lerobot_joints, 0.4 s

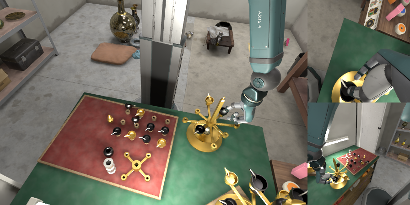R joints -55 90 61 29 -15, 342 420 127, -20 -57 -80, 27 75 -60, 10, tips 15 28 124, 16 62 126, 7 43 73. Torso joints 970. Base. Camera 844 251 700, -61 -19 -77, -33 94 3
{"j1.pos": -55.4, "j2.pos": 90.1, "j3.pos": 61.2, "j4.pos": 28.8, "j5.pos": -14.9, "grip.pos": 10, "thumb_x.pos": 15.1, "thumb_y.pos": 28.0, "thumb_z.pos": 123.8, "index_x.pos": 15.5, "index_y.pos": 62.4, "index_z.pos": 126.0, "middle_x.pos": 6.6, "middle_y.pos": 43.2, "middle_z.pos": 72.5, "t1.pos": 970.0, "forward.pos": 0.0, "left.pos": 0.0, "turn_left.pos": 0.0}

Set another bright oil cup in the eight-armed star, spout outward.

{"j1.pos": -55.4, "j2.pos": 88.7, "j3.pos": 62.7, "j4.pos": 28.6, "j5.pos": -14.8, "grip.pos": 6, "thumb_x.pos": 15.2, "thumb_y.pos": 32.0, "thumb_z.pos": 124.9, "index_x.pos": 15.8, "index_y.pos": 62.2, "index_z.pos": 125.8, "middle_x.pos": 6.6, "middle_y.pos": 43.2, "middle_z.pos": 73.9, "t1.pos": 970.1, "forward.pos": 0.0, "left.pos": 0.0, "turn_left.pos": 0.0}
